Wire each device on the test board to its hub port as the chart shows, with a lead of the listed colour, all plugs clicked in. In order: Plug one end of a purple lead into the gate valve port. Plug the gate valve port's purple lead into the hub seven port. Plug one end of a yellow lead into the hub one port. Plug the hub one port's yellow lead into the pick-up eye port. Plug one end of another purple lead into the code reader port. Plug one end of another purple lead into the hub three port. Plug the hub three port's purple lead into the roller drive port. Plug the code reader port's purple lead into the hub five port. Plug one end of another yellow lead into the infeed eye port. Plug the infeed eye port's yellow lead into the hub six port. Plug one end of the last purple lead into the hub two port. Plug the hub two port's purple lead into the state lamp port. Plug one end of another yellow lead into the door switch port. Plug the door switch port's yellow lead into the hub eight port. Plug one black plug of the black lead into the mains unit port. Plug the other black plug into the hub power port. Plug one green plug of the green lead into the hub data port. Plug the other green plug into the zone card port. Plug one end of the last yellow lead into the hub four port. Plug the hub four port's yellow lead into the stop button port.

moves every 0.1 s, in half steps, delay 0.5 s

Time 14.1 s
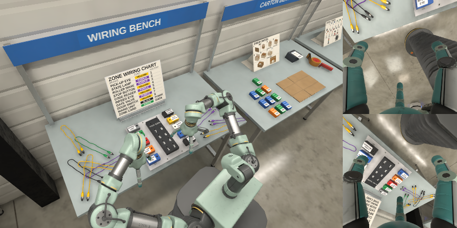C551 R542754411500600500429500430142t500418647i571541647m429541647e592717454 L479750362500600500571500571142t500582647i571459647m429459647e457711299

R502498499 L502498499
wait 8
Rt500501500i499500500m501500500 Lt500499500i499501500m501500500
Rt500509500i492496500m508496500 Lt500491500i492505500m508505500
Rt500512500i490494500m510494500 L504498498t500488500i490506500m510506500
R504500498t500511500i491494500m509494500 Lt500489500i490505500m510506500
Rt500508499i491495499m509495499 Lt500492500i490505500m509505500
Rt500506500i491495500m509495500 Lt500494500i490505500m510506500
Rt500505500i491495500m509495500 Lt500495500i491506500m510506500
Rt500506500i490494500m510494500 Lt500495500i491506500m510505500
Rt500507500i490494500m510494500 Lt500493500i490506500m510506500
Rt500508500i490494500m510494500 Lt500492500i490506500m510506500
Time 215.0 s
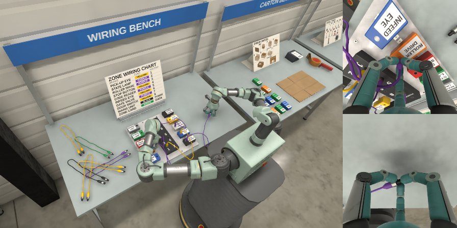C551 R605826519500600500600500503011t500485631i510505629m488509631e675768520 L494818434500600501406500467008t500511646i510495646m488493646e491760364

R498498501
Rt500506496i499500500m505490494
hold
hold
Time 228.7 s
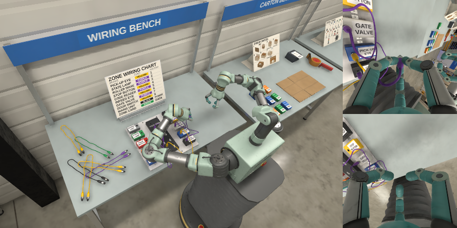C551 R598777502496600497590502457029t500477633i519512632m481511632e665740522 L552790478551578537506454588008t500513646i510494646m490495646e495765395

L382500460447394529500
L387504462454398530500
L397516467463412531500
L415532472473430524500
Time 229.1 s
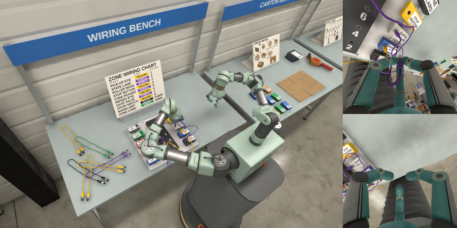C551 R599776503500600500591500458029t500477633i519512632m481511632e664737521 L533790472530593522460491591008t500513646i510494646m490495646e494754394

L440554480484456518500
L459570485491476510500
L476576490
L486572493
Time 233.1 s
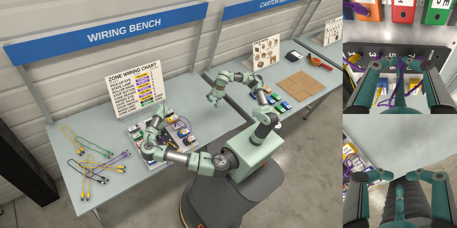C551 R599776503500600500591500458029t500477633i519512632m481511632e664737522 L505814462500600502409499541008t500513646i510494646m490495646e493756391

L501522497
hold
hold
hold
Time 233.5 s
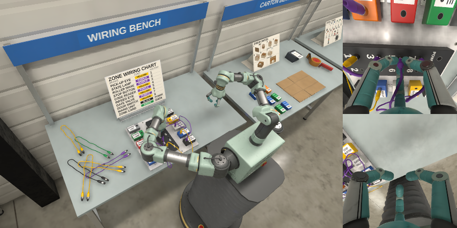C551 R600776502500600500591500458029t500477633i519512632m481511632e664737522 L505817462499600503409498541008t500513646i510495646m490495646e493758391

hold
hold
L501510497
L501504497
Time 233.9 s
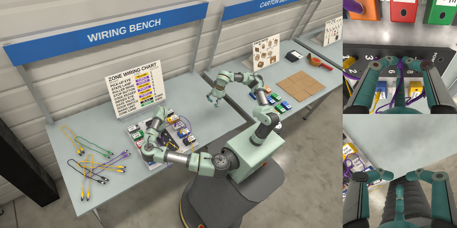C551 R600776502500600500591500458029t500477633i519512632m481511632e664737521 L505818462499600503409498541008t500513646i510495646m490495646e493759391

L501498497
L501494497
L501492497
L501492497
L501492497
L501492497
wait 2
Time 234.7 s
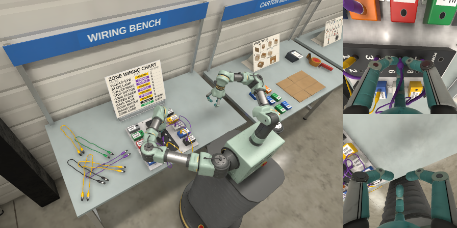C551 R599776503500600500591500458029t500477633i519512632m481511632e664737521 L505818462499600503409498541008t500513646i510495646m490495646e493758391

Lt500491496i490507494m510507494
Lt500500499i499500500m501500500
Lt500501500i501499500m499499500
Lt500502500i502499500m498499500
Lt500503500i503499499m497499499
Lt500507499i506497499m494497499
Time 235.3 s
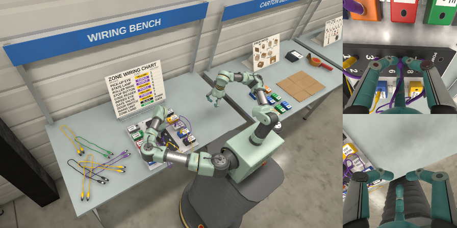C551 R599776503500600500591500458029t500477633i519512632m481511632e664737521 L505817462499600503409498541009t500514647i510494646m489495646e493758391

Lt500505500m495496500
hold
hold
Li501499501
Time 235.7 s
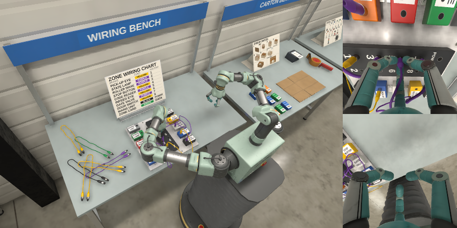C551 R599776502500600500591500458029t500477633i519512632m481511632e664737522 L505817462499600503409498541014t500516647i512493647m487493647e493758391

hold
hold
hold
hold
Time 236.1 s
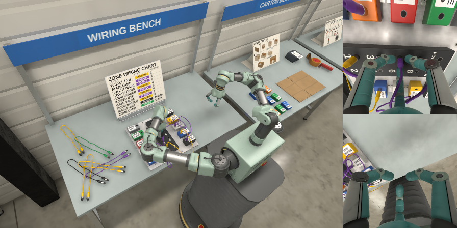C551 R599776503500600500591500458029t500477633i519512632m481511632e664737522 L505817462499600503409498541026t500522647i518490646m482490647e493758391

hold
L502494499
L502486499
L502474499
L501460497
L503444497
L501428497
L502412499e500456511
L502398499e502450514
L502382499497500499500
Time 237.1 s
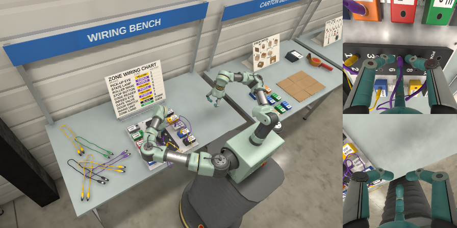C551 R599776503500600500591500458029t500477633i519512632m481511632e664737522 L505815462499600503409498541026t500522647i518489647m482490647e493757391

L502368499t500503500i503498500m496498500
L502360499496500500500
L502376499496500500500t500503500
L504406498i502499500
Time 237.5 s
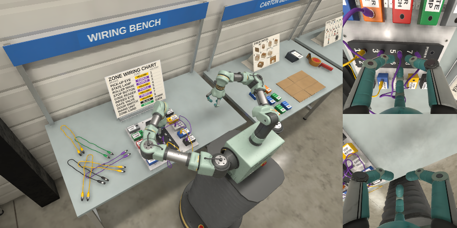C551 R599776503500600500591500458029t500477633i519512632m481511632e664737521 L505805462499600503409498541026t500522647i518489647m482490647e493752391

L502442499497500499500
hold
hold
hold
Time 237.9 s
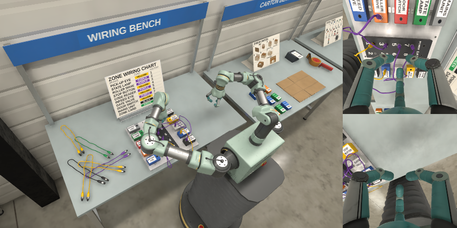C551 R599776503500600500591500458029t500477633i519512632m481511632e664737521 L505783462499600501409499541033t500524647i521488647m479488647e494738393

hold
Ri501500500
Rt500493506i507503506m494504506
Rt500478514i522512515m478513515
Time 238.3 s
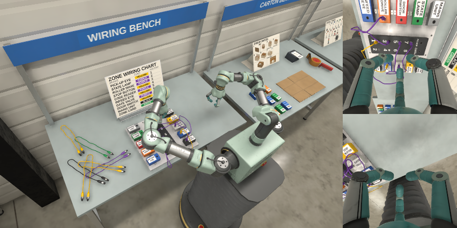C551 R599776503500600500591500458029t500477633i519512632m481511632e664737522 L505776462500600500409500541034t500525647i522487647m478488647e495733394

Rt500455515i536521515m463522515
Rt500453508i542525508m457525508
Ri529517501m471517501
Rt500482497i517510497m483510497
Ri507504498
hold
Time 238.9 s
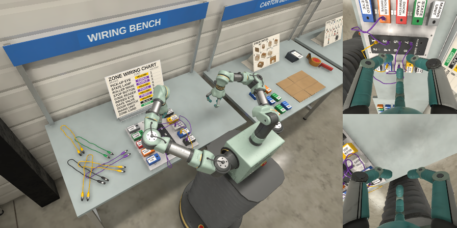C551 R599776503500600500591500458046t500469640i527515639m473515640e664737522 L505776462500600500409500541034t500525647i522487647m478488647e495733394

hold
Lt500502500i501500500m499499500
Lt500513503i511494503m489494503
Lt500529505i528484505m472484505
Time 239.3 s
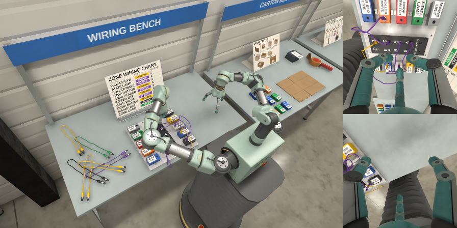C551 R599776503500600500591500458140t500422648i567539648m432539648e664737521 L505776462500600500409500541034t500525647i522487647m478488647e495733394

Lt500546501i541476501m459476501
Lt500542497i538478496m462478496
hold
Lt500514496i512493496
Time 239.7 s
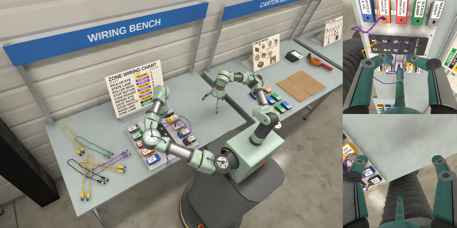C551 R599776503500600500591500458142t500418646i571541647m429541647e664737521 L505776462500600500409500541036t500526647i522487647m478487647e495733394

hold
Lt500503499m498499500
Rt500501500i499499500m501500500 Lt500499500i499500500m501500500
Rt500510500i492495500m508495500 Lt500484500i492505500m509505500
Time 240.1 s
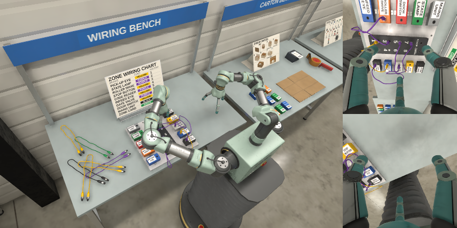C551 R599776503500600500591500458142t500418646i571541647m429541647e664737521 L505776462500600500409500541132t500575649i564463649m436463649e495733394

R502500499t500513500i490494500m510494500 L504498498t500486500i489506500m511506500
Rt500511500i490495500m509494500 Lt500489500i490506500m510506500
Rt500508500i491495500m509495500 Lt500494500i491506500m510506500
Rt500506500i491495500m510495500 Lt500495500i490506500m510506500
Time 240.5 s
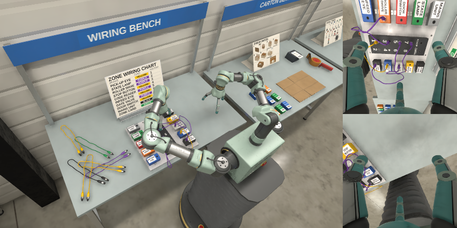C551 R599776503500600500591500458142t500418646i571541647m429541647e664737522 L505776462500600500409500541142t500583646i571459646m429459646e495733394

Rt500505500i491494500m510495500 Lt500495500i490506500m510506500
R503498497t500505500i491495500m509495500 Lt500495500i490505500m510506500
Rt500506500i491495500m509494500 Lt500493500i490505500m510506500
Rt500508500i490495500m509494500 Lt500492500i490506500m509505500
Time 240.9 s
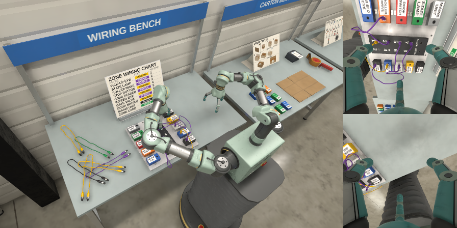C551 R599776503500600500591500458122t500431647i560535647m440535647e664737522 L505776462500600500409500541121t500568647i560466647m441466647e495733394

Rt500508500i490494500m510494500 Lt500491500i496502500m504502500
Rt500508500i490494500m510494500 Lt500491500i496503500m503502500
Rt500508500i490494500m510494500 Lt500491500
Rt500508500i489494500m511494500 Lt500501500i496503500m504503500
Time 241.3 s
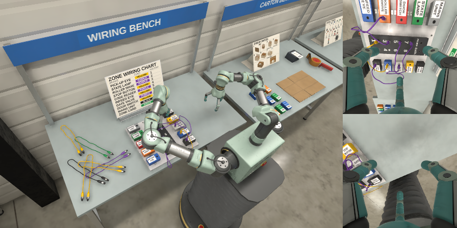C551 R599776503500600500591500458101t500438647i549528647m451528647e664738522 L505776462500600500409500541098t500561647i548472647m453473647e495733394

Rt500511500i489494500m511494500 Lt500495499i488507498m512507498
Rt500512500i489493500m511494500 Lt500497499i497502499m503502499
Rt500512500i495497500m505497500 Lt500489499i491505498m509505498
Rt500513500i495497500m505497500 Lt500499501i506496501m494496501
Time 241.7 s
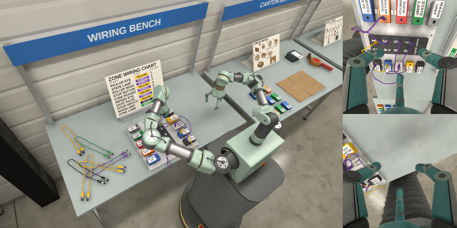C551 R599776502500600500591500458076t500448647i538522647m463521647e664738522 L505776462500600500409500541080t500550647i541476647m460477647e495733394

Ri498499499m502499499 Lt500501501
Rt500504498i491495497m508495497
Rt500504500i499499500m501499500
Rt500506498i494497498m506497498 L501498497
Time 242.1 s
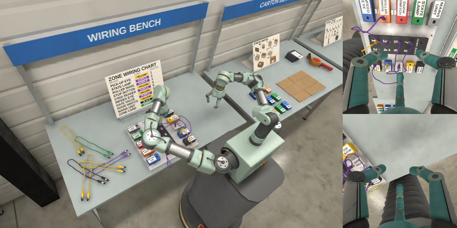C551 R599776502500600500591500458052t500459647i527516647m474515647e664738522 L505776462500600500409500541065t500546646i533481646m467481646e495733394

R502500499t500512497i489494495m511494495 L501500497
Rt500501500i499500500m500500499
Ri506503502m494503502
Rt500495502
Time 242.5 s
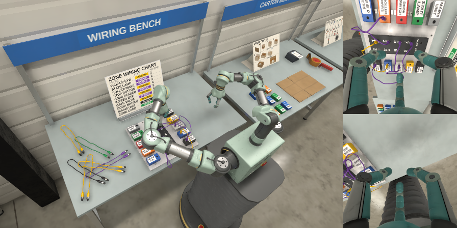C551 R599776502500600500591500458033t500471646i520511646m480511646e664738522 L505776462500600500409500541073t500545647i538478647m462478647e495733394

Rt500498501
hold
hold
hold
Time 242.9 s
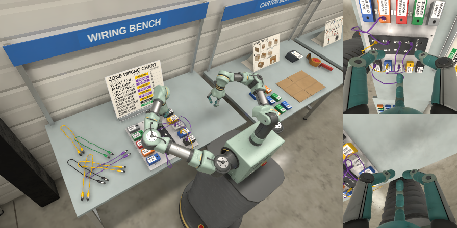C551 R599776503500600500591500458017t500480644i513508643m487508643e664738522 L505776462500600500409500541073t500545647i539478647m461478647e495733394

B501505500
B502513499
B503523498
B504532498
B505541498
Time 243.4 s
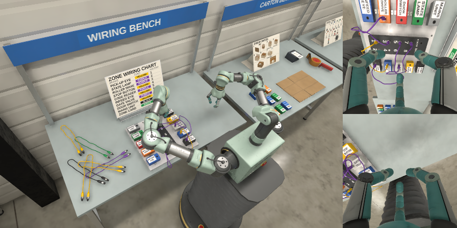C551 R599776503500600500591500458033t500475646i521512646m479512646e664738522 L505777462500600500409500541073t500545647i539478647m461478647e495733394

B506548497
B507554497
B508560497
B509565496
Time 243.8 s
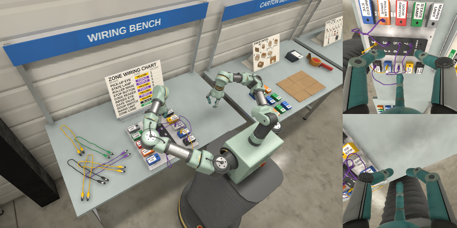C551 R597777501500600499590500457033t500475646i521512646m479512646e660738519 L502776461499600500409500541073t500545647i539478647m461478647e491733392

B509568495
B510570496
B510572496
L501498497 B510571496
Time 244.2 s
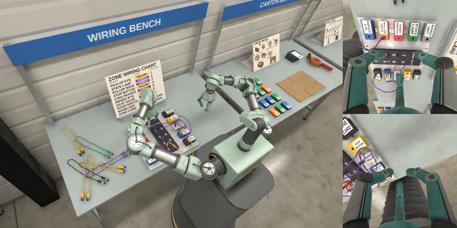C551 R580776492500600500590500457033t500475646i521512646m479512646e645738511 L485777453500600500409500542073t500545647i539478647m461478647e474733385

B509569496
B508566496
B508562496
B507557496
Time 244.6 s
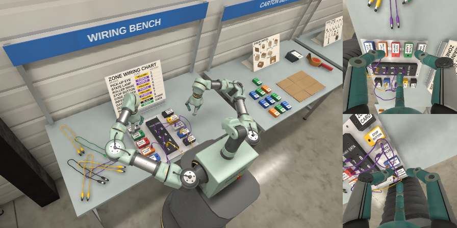C551 R554776479500600500590500456033t500475646i521512646m479512646e616738495 L459776441500600500410500543073t500545647i539478647m461478647e444733371

B507550497
B506543498
B505534498
B503526498
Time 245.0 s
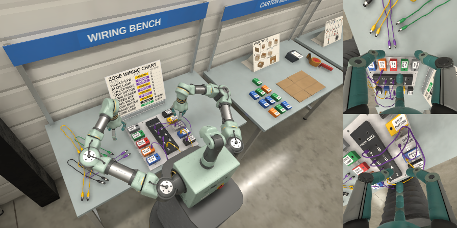C551 R533776468500600500589500455033t500475646i521512646m479512646e598738485 L437777431500600500410500544073t500545647i539478647m461478647e425733363

B502516499
hold
hold
hold
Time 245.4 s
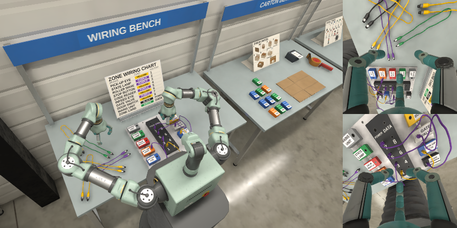C551 R513776459500600500589500454033t500475646i521512646m479512646e578738475 L417777422500600500411500545073t500545647i539478647m461478647e403733355

hold
hold
hold
hold
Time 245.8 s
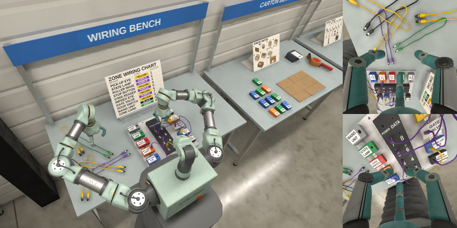C551 R508776456500600500589500454033t500475646i521512646m479512646e575738473 L412777420500600500411500545073t500545647i539478647m461478647e400733353

hold
hold
L502500490
L499508477
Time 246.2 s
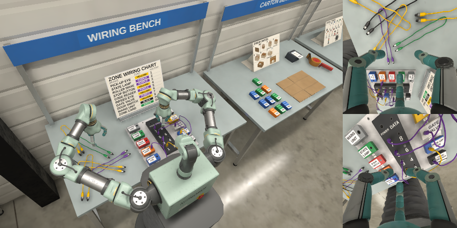C551 R509777457500600500589500454033t500475646i521512646m479512646e574738473 L413777421500600500411500545073t500545647i539478647m461478647e400733353

L493522442500498500500
L488538408500496500500
L483552375500494500500
L481560354500494500500
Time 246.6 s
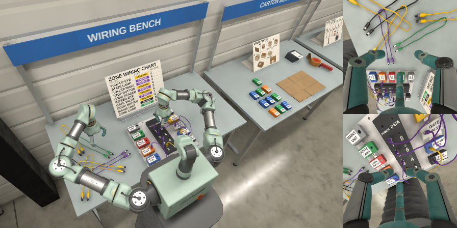C551 R509776457500600500589500454033t500475646i521512646m479512646e574738473 L413777421500600500411500545073t500545647i539478647m461478647e400733353

L481566344500494500500
L481568339500494500500
L481568339500494500500
L482570341499494498500
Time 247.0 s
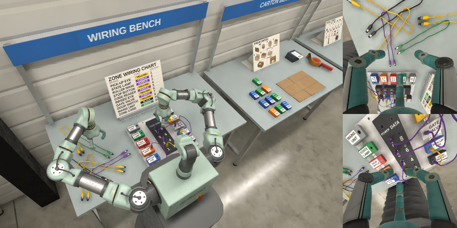C551 R509777457500600500589500454033t500475646i521512646m479512646e574738473 L411780412500600500410500544073t500545647i539478647m461478647e396737342

L484580351497494499500
L484592362497494499500
L487604380498494501500
L489608401500494500500
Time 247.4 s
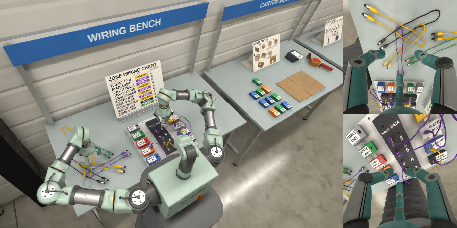C551 R509776457500600500589500454033t500475646i521512646m479512646e574738473 L408791389500600501409499541073t500545647i539478647m461478647e394745317

L494588429
L498562453
L501532476
L502514488
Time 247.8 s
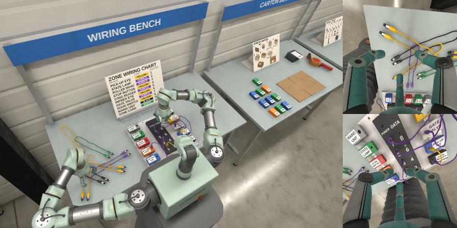C551 R509776456500600500589500454033t500475646i521512646m479512646e574738473 L405804366500600500408500538073t500545647i539478647m461478647e399749294

hold
hold
hold
L498498496
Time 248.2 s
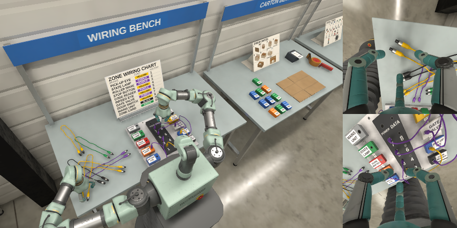C551 R509776456500600500589500454033t500475646i521512646m479512646e574738473 L404817356500600500407500536073t500545647i539478647m461478647e402750286

L492502492500498500500
L477508486
L460516477498496501500
L449524471
L447530470501496502500
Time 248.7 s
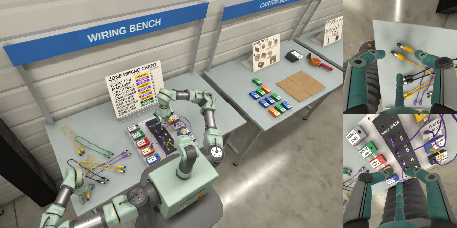C551 R509776457500600500589500454033t500475646i521512646m479512646e574738473 L404819354500600500407500536073t500545647i539478647m461478647e402750284

L458536476
L474538485
L488536492
L499532498
